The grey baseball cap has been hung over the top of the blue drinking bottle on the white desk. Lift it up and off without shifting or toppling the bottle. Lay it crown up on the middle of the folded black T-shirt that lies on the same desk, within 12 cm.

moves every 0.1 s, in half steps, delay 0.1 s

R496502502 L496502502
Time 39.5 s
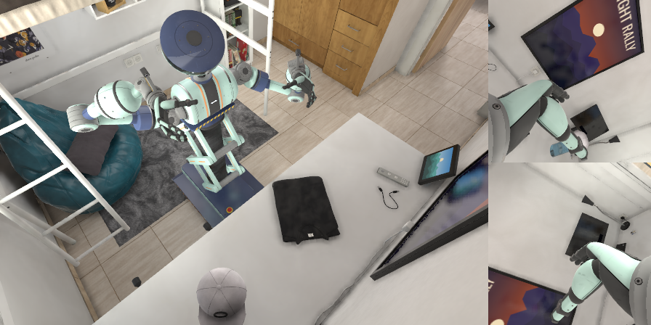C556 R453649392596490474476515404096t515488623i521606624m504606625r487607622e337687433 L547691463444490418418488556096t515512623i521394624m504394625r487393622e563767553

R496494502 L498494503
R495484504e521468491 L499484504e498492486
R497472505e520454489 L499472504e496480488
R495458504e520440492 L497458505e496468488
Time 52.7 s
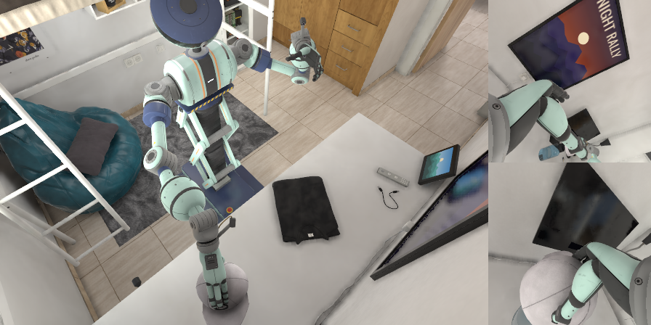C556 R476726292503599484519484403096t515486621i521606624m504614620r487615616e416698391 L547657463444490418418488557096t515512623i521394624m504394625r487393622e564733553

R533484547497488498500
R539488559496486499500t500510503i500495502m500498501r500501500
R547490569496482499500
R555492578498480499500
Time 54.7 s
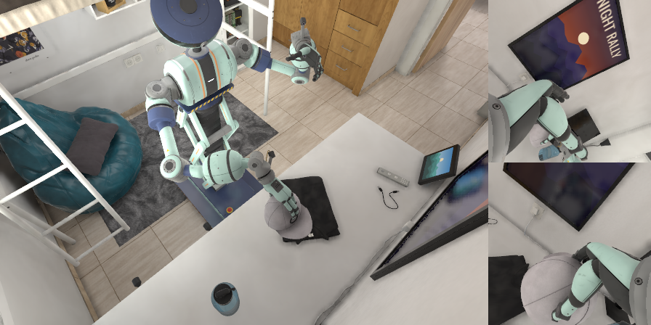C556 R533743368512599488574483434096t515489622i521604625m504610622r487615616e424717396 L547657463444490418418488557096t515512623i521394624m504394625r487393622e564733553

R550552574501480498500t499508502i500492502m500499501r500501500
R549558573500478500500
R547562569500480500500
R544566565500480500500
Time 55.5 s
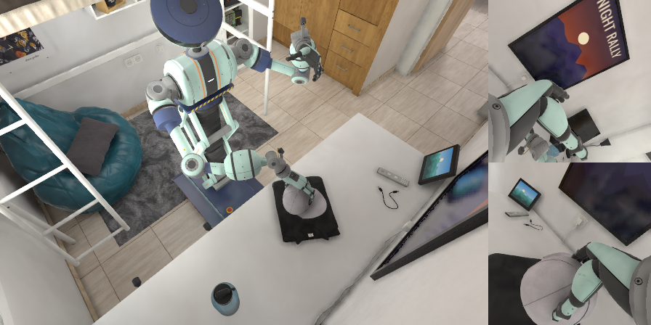C556 R554771396514599493589484458096t515490623i521603625m504609623r487615616e439729406 L547657463444490418418488556096t515512623i521394624m504394625r487393622e564733553

R519572535
R512568528t500511503i499488501m500494503r500501500
R507560522t500509503i499490501m500495503
R503552517t500507502
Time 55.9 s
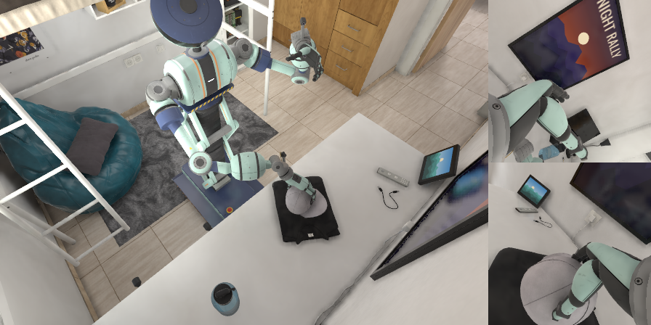C556 R559787402514599493590484460096t515489623i521601625m504606624r487616616e444734412 L547657463444490418418488556096t515512623i521394624m504394625r487393622e564733553

R500544514t501507502i500493501m500499501e533508530
R494538508t500505502i500494501e533498523
R495526504
R493522503t501505502
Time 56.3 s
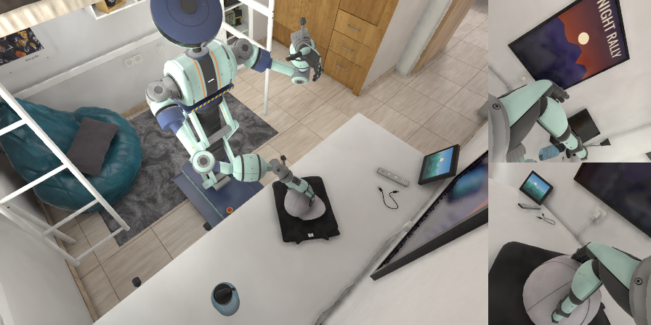C556 R560795404515599493590483460096t515487623i522600625m503606625r487616616e446737415 L547657463444490418418488557096t515512623i521394624m504394625r487393622e564733553

R492522504m501500500
Rt500508503i499494501
hold
Rt499509503
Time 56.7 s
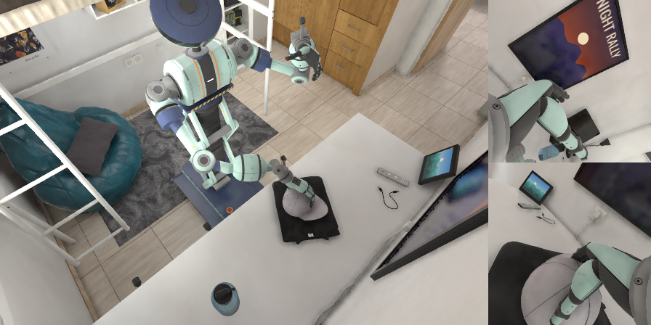C556 R561796404515599493590483460096t516482621i522602624m503608625r487616616e447736416 L547657463444490418418488557096t515512623i521394624m504394625r487393622e564733553

Rt499506502i499495501m501499500
Rt500501500i500499500m500499500
Rt501500500i500500501m500499500r500501500
Rt501500500i500500501m500499500r500501499
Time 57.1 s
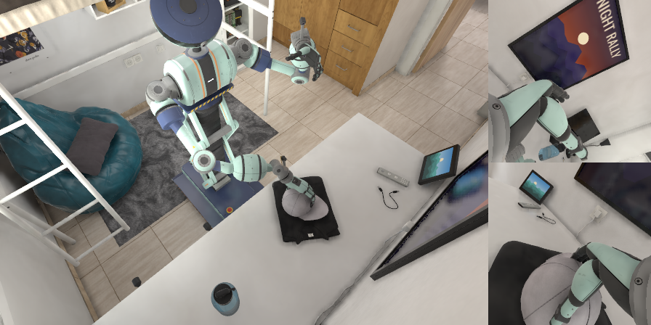C556 R561797404515599493590483460096t516480620i522604624m503610624r487616616e447737416 L547657463444490418418488557096t515512623i521394624m504394625r487393622e564733553

Rt500501500i500500501m501500500r500502499
Rt499501500m500500499r500502498
Rt499498498i500502499m500503498r500504497
Rt498496496i499507497m500507495r500507494
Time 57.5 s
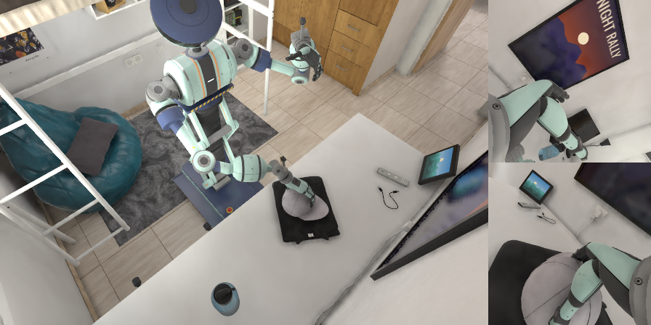C556 R560797404515599493590483460096t517479619i523606624m503611623r487618614e447737416 L547657463444490418418488557096t515512623i521394624m504394625r487393622e564733553

Rt498494495i498514492m501511492r500509493
Rt500492493i498516488m501514489r500510492
Rt495492493i499511491
Rt497494493i500504496m500503498
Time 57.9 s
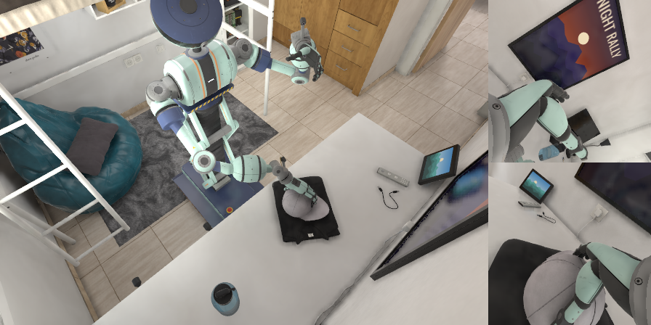C556 R560798404515599493590484460096t515467610i521623613m504626611r487630605e447737416 L547657463444490418418488557096t515512623i521394624m504394625r487393622e564733553

R494498505t498495492i501504497m500502498
R495490504t500494491i500506495m500504497
R495478504i500506495
R495464507t503498498
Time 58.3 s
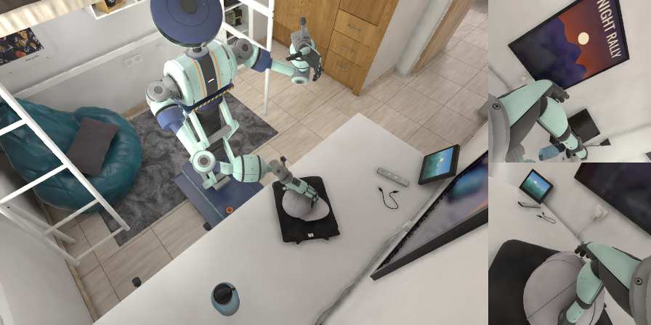C556 R560795403515599493590484460096t511464605i521629608m504630609r487631604e447736415 L547657463444490418418488557096t515512623i521394624m504394625r487393622e564733553

R494452508t504499500
R493440507t504500501
R487434508500500500500t502500501
R479430512
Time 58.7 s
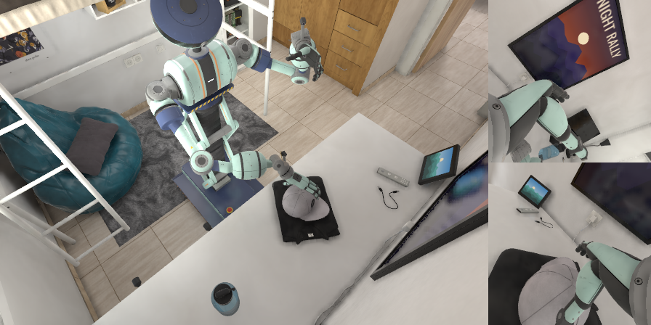C556 R560785404515599493590484460096t515464606i521630607m504630608r487631604e446732412 L547657463444490418418488557096t515512623i521394624m504394625r487393622e564733553

R471434514
R465440519
R459454520
R459466520
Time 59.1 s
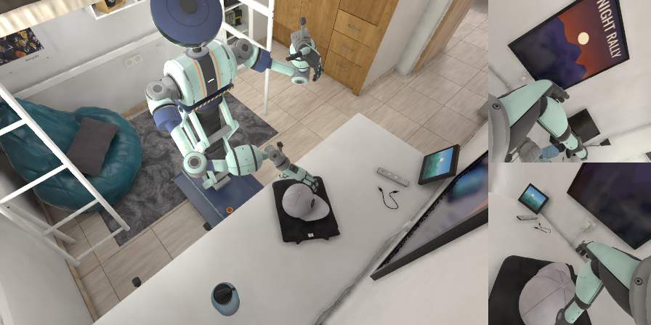C556 R553770407515599493590483460096t515464606i521630607m504630608r487631604e439726405 L547657463444490418418488557096t515512623i521394624m504394625r487393622e564733553

R463474518
R466480517e494504498
R474488513
R486496510
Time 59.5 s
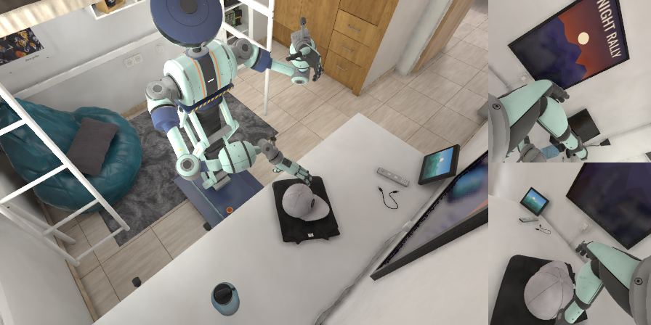C556 R546765410515599493590483460096t515464606i521630607m504630608r487631604e434726402 L547657463444490418418488557096t515512623i521394624m504394625r487393622e564733553

hold
hold
hold
hold
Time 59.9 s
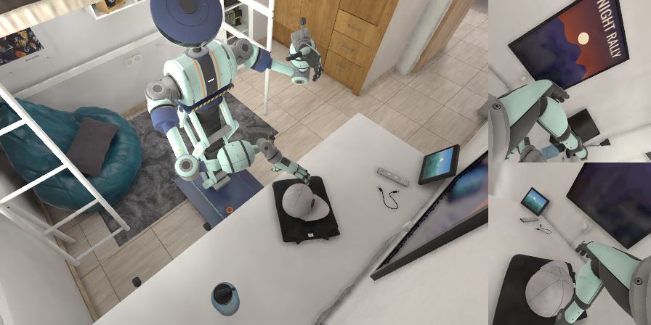C556 R546765410515599493590484460096t515464606i521630607m504630608r487631604e434725402 L547657463444490418418488557096t515512623i521394624m504394625r487393622e564733553

hold
R496500502
hold
hold
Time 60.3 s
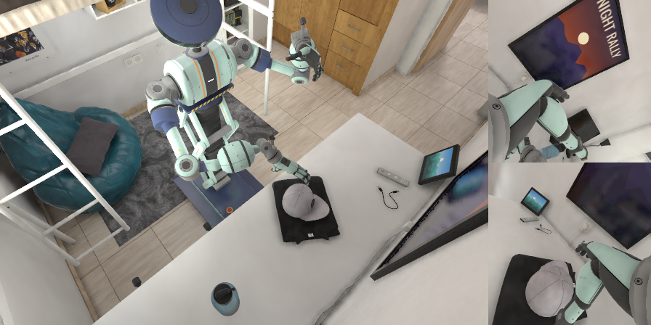C556 R546765410515599493590484460096t515464606i521630607m504630608r487631604e434725402 L547657463444490418418488557096t515512623i521394624m504394625r487393622e564733553

hold
hold
hold
hold
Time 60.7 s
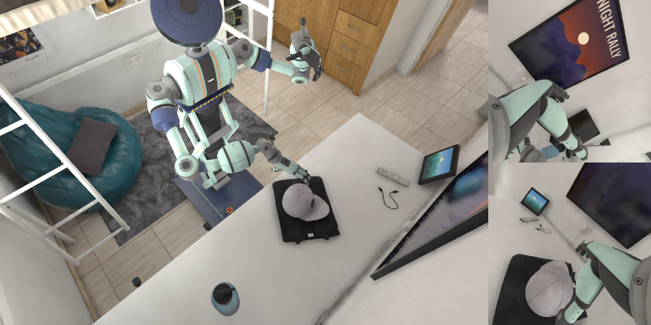C556 R546765410515599493590484460096t515464606i521630607m504630608r487631604e434725402 L547657463444490418418488557096t515512623i521394624m504394625r487393622e564733553

hold
hold
hold
hold
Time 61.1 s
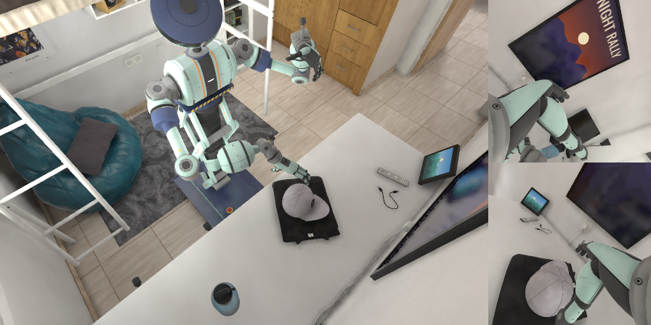C556 R546765410515599493590484460096t515464606i521630607m504630608r487631604e434725402 L547657463444490418418488557096t515512623i521394624m504394625r487393622e564733553

hold
hold
hold
hold
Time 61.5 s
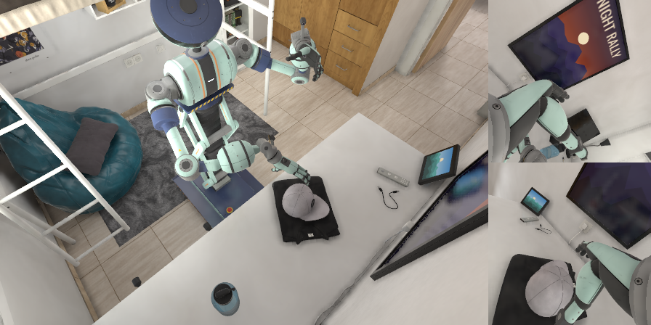C556 R546765410515599493590484460096t515464606i521630607m504630608r487631604e434725402 L547657463444490418418488557096t515512623i521394624m504394625r487393622e564733553

hold
hold
hold
hold
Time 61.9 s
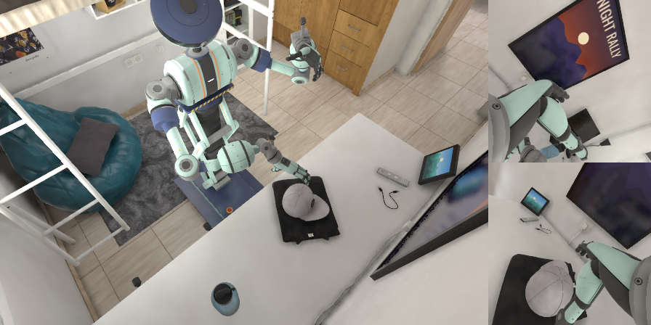C556 R546765410515599493590484460096t515464606i521630607m504630608r487631604e434725402 L547657463444490418418488557096t515512623i521394624m504394625r487393622e564733553

done
